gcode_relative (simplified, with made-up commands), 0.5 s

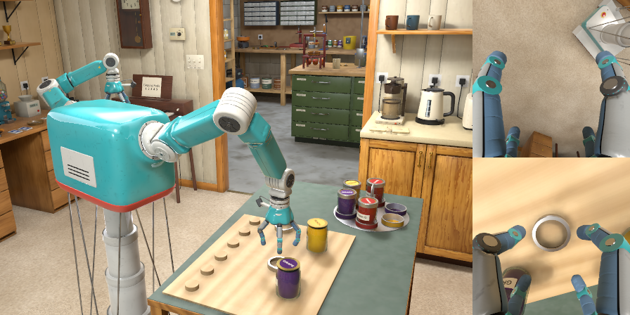R 181 -582 936, 0 0 -100, 59 -81 0, 82, tips 0 -48 123, 48 0 123, 0 48 123, -48 0 123. L 346 439 1198, 0 0 -100, 0 -100 0, 126, tips 0 73 123, 73 0 123, 0 -73 123, -73 0 123. Base. Camera -842 -1293 1645, 72 62 -33, 64 -76 -3

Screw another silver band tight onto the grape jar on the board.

T1 G91 G1 X1.0 Y1.2 Z-10.1 A0.0 B0.0 C3.0 S82.5
